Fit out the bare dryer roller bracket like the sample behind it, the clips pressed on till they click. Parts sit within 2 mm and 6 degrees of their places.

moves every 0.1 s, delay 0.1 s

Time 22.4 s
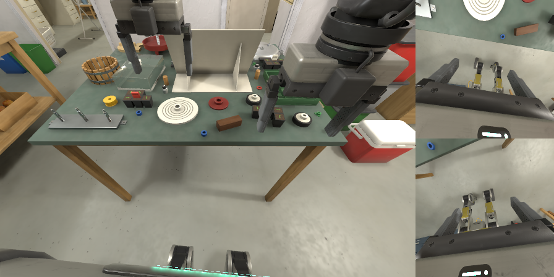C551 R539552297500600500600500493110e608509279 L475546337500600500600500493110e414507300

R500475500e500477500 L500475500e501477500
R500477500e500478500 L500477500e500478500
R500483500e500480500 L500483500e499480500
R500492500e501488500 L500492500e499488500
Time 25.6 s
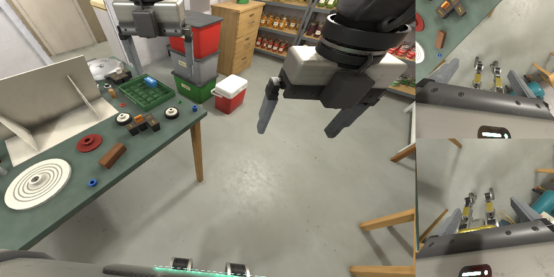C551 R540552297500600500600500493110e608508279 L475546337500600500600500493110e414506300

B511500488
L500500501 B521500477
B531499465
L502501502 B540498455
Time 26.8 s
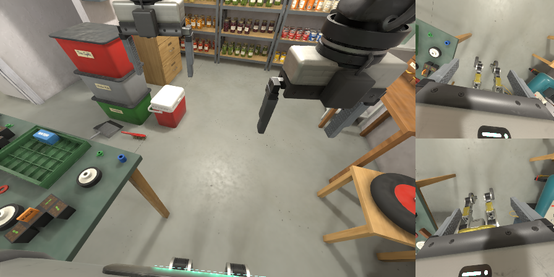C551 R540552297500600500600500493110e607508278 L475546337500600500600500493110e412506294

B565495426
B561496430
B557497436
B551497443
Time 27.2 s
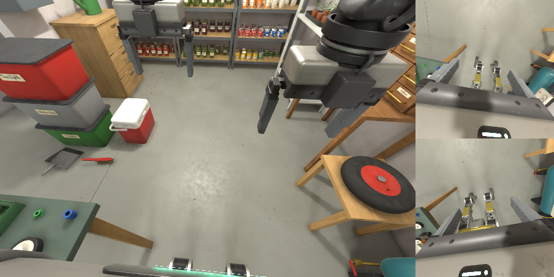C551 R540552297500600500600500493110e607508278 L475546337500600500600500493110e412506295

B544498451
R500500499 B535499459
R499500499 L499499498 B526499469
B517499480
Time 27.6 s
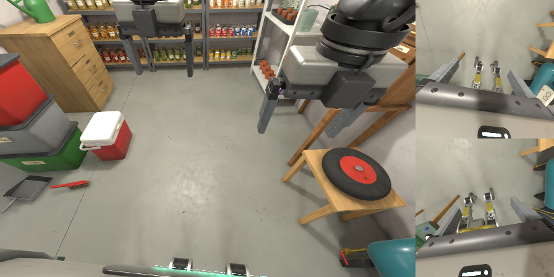C551 R540552297500600500600500493110e608508278 L475546337500600500600500493110e413506298

B508500491
L499500499 B504500500
R499499499 B505500508
L499500500 B511500513
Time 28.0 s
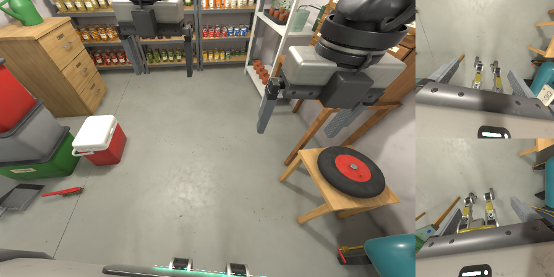C551 R540552297500600500600500493110e609509278 L475546337500600500600500493110e414506301

B517501518
B522501524
R499500501 B526501529
L499500500 B531501534
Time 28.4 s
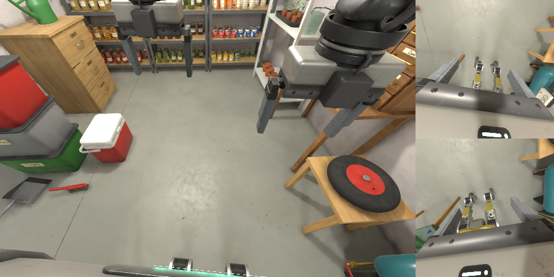C551 R539552297500600500600500493110e609508276 L475546337500600500600500493110e415506300

B535501540
B540501545
B544502549
B548503554
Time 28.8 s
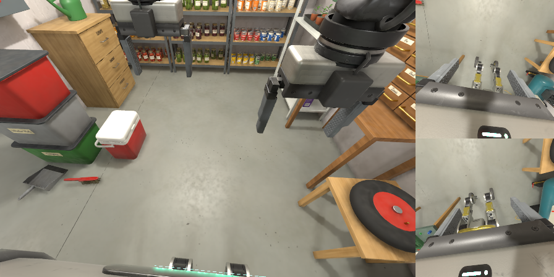C551 R539552297500600500600500493110e609508275 L475546337500600500600500493110e415506300

B551503558
B555503562
B558503566
B562504570
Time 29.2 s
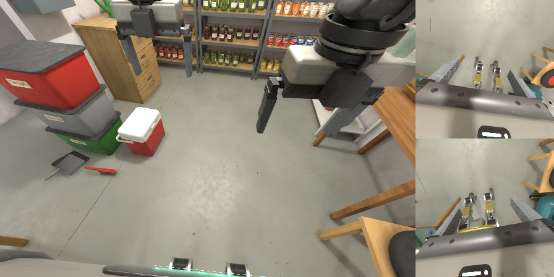C551 R539552297500600500600500493110e609508273 L475546337500600500600500493110e415506300

B564504573
B567505575
R499500500 L499500500 B569505578
B571505580
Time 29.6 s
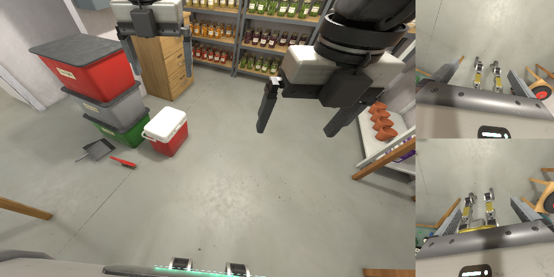C551 R539552297500600500600500493110e609508272 L475546337500600500600500493110e416506299

B572505582
L499500500 B573506583
R499500500 B574506584
B575506585
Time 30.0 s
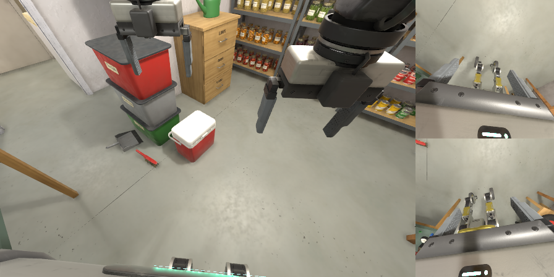C551 R539552297500600500600500493110e609508271 L474546336500600500600500493110e416506299

B575506585
B575506585
B574506584
B574506583
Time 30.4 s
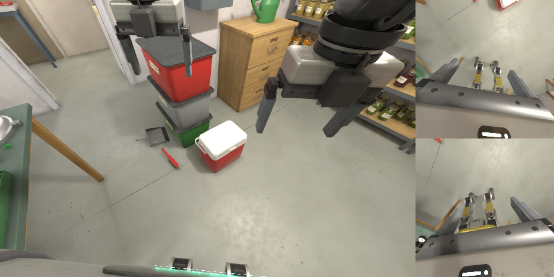C551 R539552297500600500600500493110e609508271 L474546337500600500600500493110e416506299

B572505582
B571505581
B569505579
B567505576
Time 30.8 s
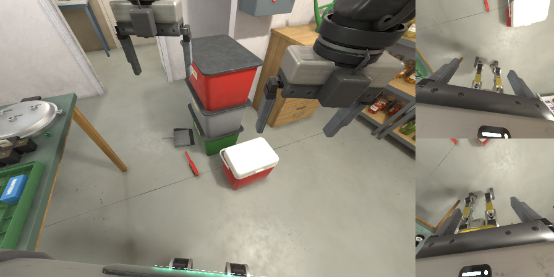C551 R539552297500600500600500493110e609508272 L474546337500600500600500493110e415506299

B565505573
B562504570
B559503567
B555503563
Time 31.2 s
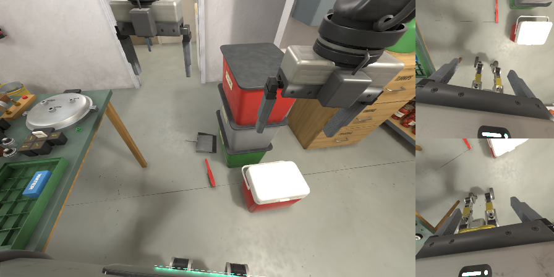C551 R539552297500600500600500493110e609508273 L474546336500600500600500493110e415506299

L500500499 B552503559
B549503555
B545502550
B540501546
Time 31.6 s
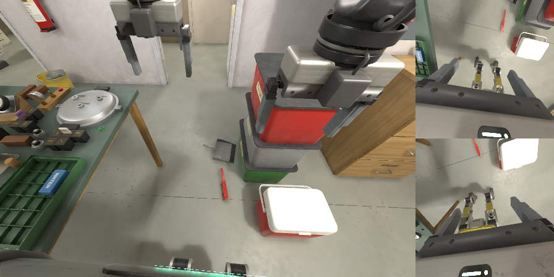C551 R539552297500600500600500493110e609508274 L474546336500600500600500493110e415506299

R501500499 B536501541
L501499499 B531501536
B527501530
B522501525
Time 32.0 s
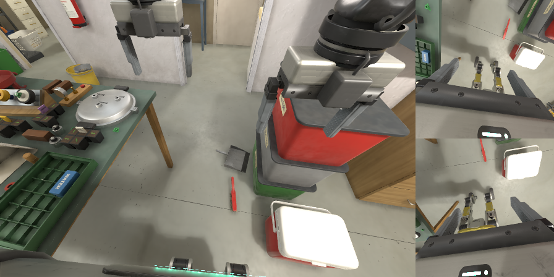C551 R539552297500600500600500493110e609508276 L475546336500600500600500493110e415506300

B517500519
B512500513
L501500499 B507500508
hold
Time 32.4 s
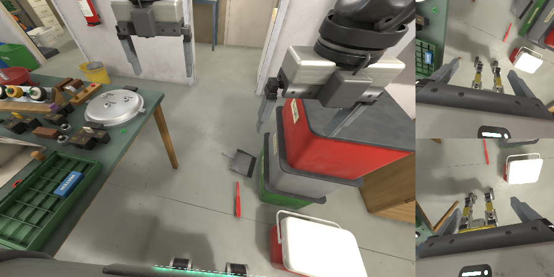C551 R539552297500600500600500493110e609508278 L475546336500600500600500493110e414506300

hold
hold
hold
R500500500 L500500501
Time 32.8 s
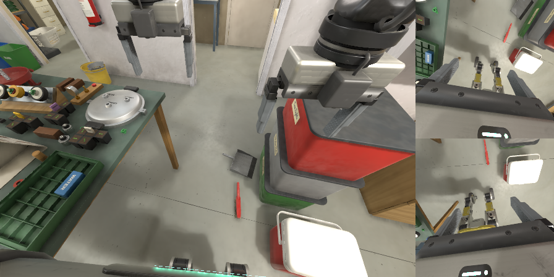C551 R539552297500600500600500493110e608509279 L475546337500600500600500493110e414506301

hold
hold
hold
B501500502
B502500508
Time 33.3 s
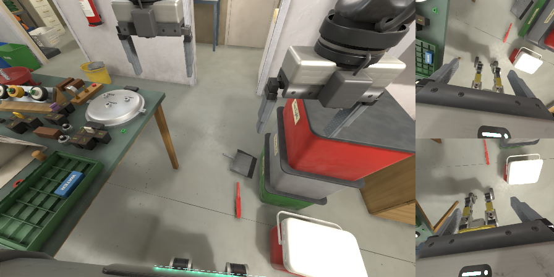C551 R539552297500600500600500493110e608508279 L475546337500600500600500493110e414506301

B504500515
B506500522
B508500529
L499500500 B510500537
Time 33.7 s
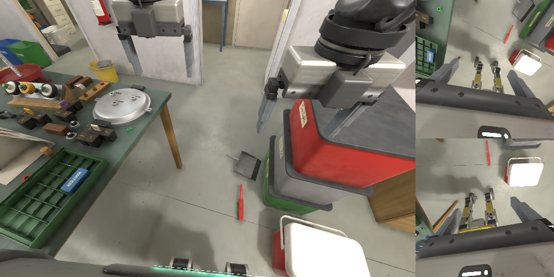C551 R539552297500600500600500493110e609508277 L475546337500600500600500493110e415506301

B512501543
R499500501 B513501549
B514501554
B516501560
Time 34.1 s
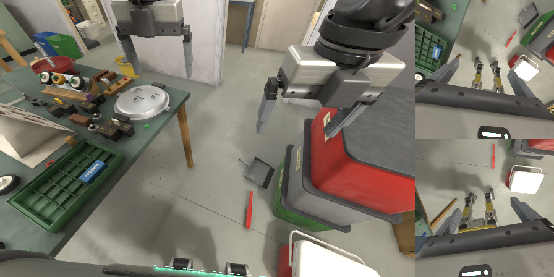C551 R539552297500600500600500493110e609508276 L475546337500600500600500493110e415506301

B518501565
L499501501 B519501570
R499500500 B520501573
B520501577
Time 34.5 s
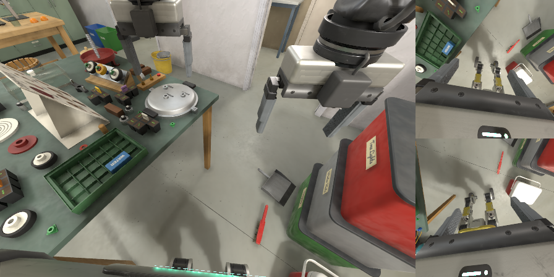C551 R539552297500600500600500493110e610508275 L475546337500600500600500493110e416506302

B521502580
B522502582
L499500500 B523502583
B523502584
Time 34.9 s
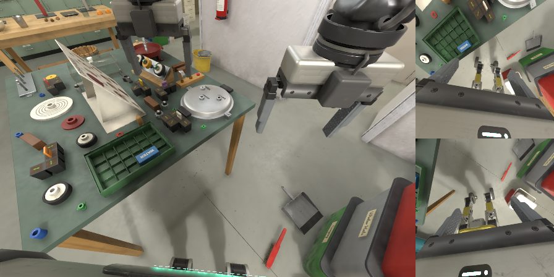C551 R539552297500600500600500493110e610508274 L475546337500600500600500493110e416506302

B523502585
B522501584
B522501583
B522502582
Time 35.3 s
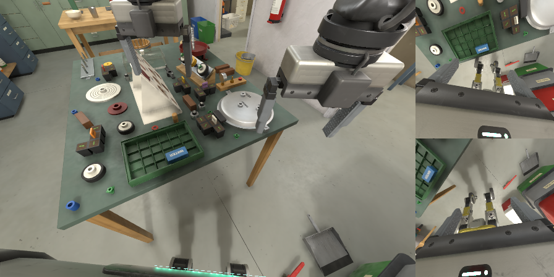C551 R539552297500600500600500493110e610508274 L474546337500600500600500493110e416506302

B522502580
B521502577
B520501574
B519501570
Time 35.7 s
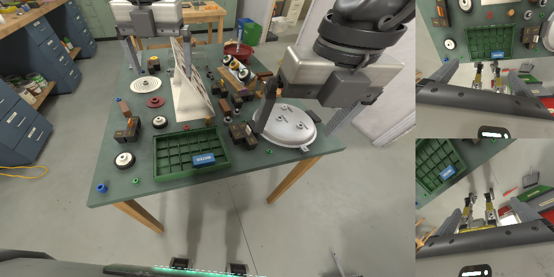C551 R539552297500600500600500493110e610508275 L474546337500600500600500493110e416506302

B517501565
B516501560
B515501555
B514501550
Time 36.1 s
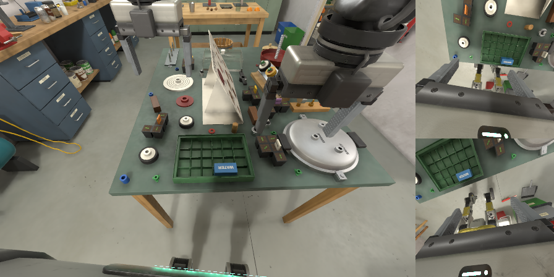C551 R539552297500600500600500493110e609508276 L474546337500600500600500493110e415506301

L501500500 B512500544
B510500537
R501500499 B508500530
B506500523
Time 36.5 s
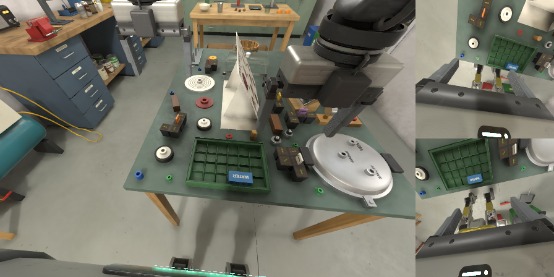C551 R539552297500600500600500493110e609508277 L475546337500600500600500493110e415506301

B504500516
R501500500 L501500500 B502500509
hold
hold
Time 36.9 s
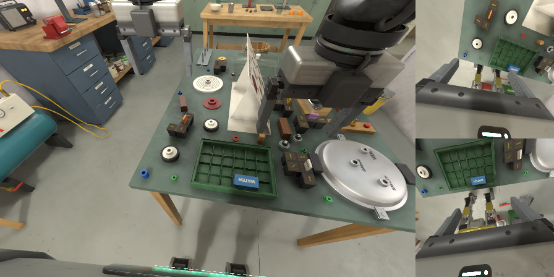C551 R539552297500600500600500493110e608508279 L475546337500600500600500493110e414506301

hold
hold
R498509508501502500460 L494511495500500500460
R496519517501503500460 L488523490500500500460
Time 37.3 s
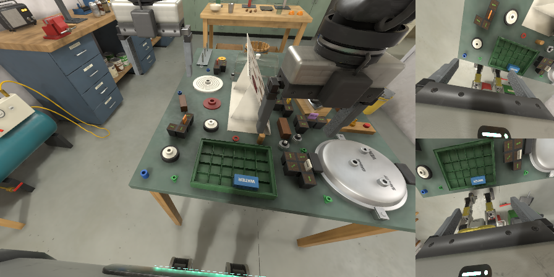C551 R539553297500600500600500493109e608509279 L475547337500600500600500493110e414506301

R494528526502505500460 L481535486500500500460
R493534532503506500482 L477542483500500500469
R493537533503507499500 L476544480
R492537534503507499500 L476544480
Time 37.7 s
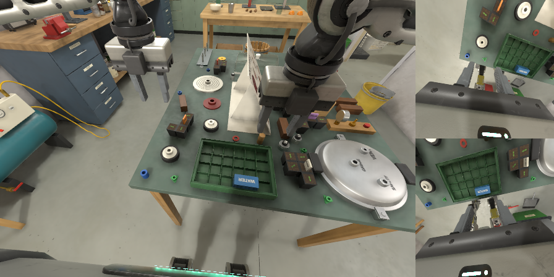C551 R537566309500600503599500485052e606514283 L466563330500600500600500493046e404513297

R492537534503507499500e486513515 L476544480e475518482
R493537534504507500500 L476545481e476518481
R493537534504507500500 L477544481e477518480
R493537535503507499500 L477544480e480518480
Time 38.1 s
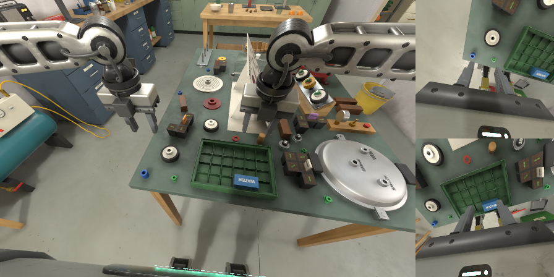C551 R534582323502600507597500474052e599520290 L456582321500600500600500493046e393522289

R493537535503507499500 L477545481
R492537534504507499500 L478546483
R493537534504507499500 L484546487
R493537534503506499500 L490544491
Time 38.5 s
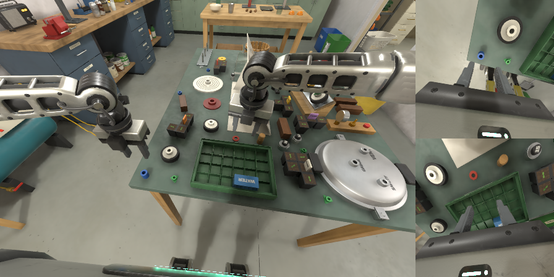C551 R530598338505599511594500465052e591528296 L447602313500600500600500493046e385530281

R494538529503505500500 L495534496
R495536522503505500500 L498523499
R498528512 L500511500
R499519505
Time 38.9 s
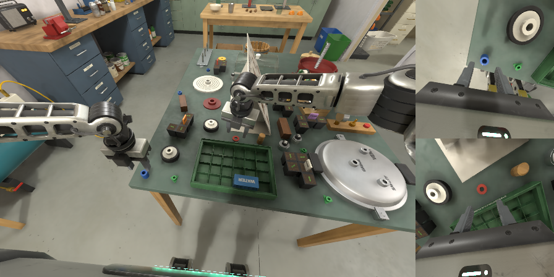C551 R528613349507599514591500458052e581537300 L445615311500600500600500493046e385535280

R499509501
hold
R500500500
hold
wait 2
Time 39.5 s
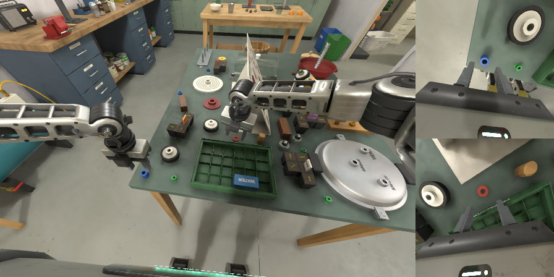C551 R528617349506599514591500458052e579540300 L445615312500600500600500493046e385535280

hold
R503508506498501501500 L500509501
R506516513496501502500 L500518501
R506520515495500502500 L500522501
R505520513496499502500 L499520501e504504505
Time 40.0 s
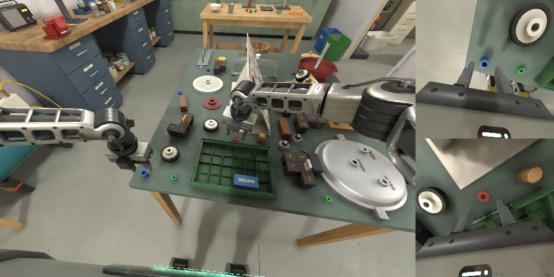C551 R529622353505599510590500457052e577543300 L445620312500600500600500493046e385537281

R504519508498500501500 L500518500
R502516504 L500515501
R500509501500500500500 L500509500
hold
